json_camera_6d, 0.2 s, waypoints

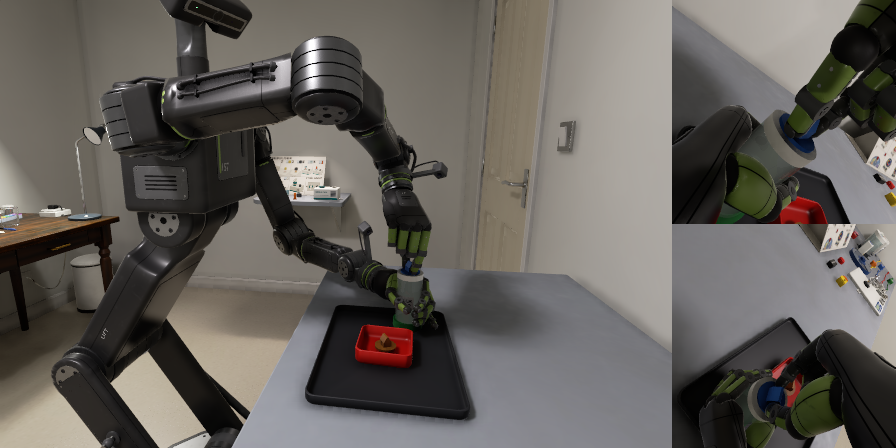R 138 75 696, -4 98 21, 21 21 -95, 8, tips 15 29 125, 16 60 126, 7 45 63, -10 43 56, -22 42 50. L 142 150 670, -3 35 -94, -100 -1 3, 1, tips 13 -31 121, 17 -49 123, 4 -46 121, -13 -48 122, -28 -85 110. Base. Camera 345, 0 -98 -20
{"right": {"position": [0.138, 0.075, 0.696], "rotation": [0.976, -0.001, 0.216, 0.212, 0.212, -0.954], "gripper": 0.008, "thumb": [0.015, 0.029, 0.125], "index": [0.016, 0.060, 0.126], "middle": [0.007, 0.045, 0.063], "ring": [-0.010, 0.043, 0.056], "little": [-0.022, 0.042, 0.050]}, "left": {"position": [0.142, 0.150, 0.670], "rotation": [-0.005, -0.937, -0.350, -0.999, -0.007, 0.034], "gripper": 0.001, "thumb": [0.013, -0.031, 0.121], "index": [0.017, -0.049, 0.123], "middle": [0.004, -0.046, 0.121], "ring": [-0.013, -0.048, 0.122], "little": [-0.028, -0.085, 0.110]}, "base": [0.000, 0.000, 0.000]}

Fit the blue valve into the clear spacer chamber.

{"right": {"position": [0.138, 0.076, 0.697], "rotation": [0.978, 0.001, 0.208, 0.203, 0.213, -0.956], "gripper": 0.000, "thumb": [0.015, 0.032, 0.123], "index": [0.016, 0.061, 0.124], "middle": [0.007, 0.044, 0.068], "ring": [-0.010, 0.042, 0.060], "little": [-0.021, 0.039, 0.054]}, "left": {"position": [0.142, 0.151, 0.670], "rotation": [-0.001, -0.937, -0.350, -0.999, -0.011, 0.033], "gripper": 0.000, "thumb": [0.014, -0.040, 0.119], "index": [0.020, -0.036, 0.118], "middle": [0.004, -0.047, 0.121], "ring": [-0.013, -0.048, 0.122], "little": [-0.027, -0.085, 0.110]}, "base": [0.000, 0.000, 0.000]}
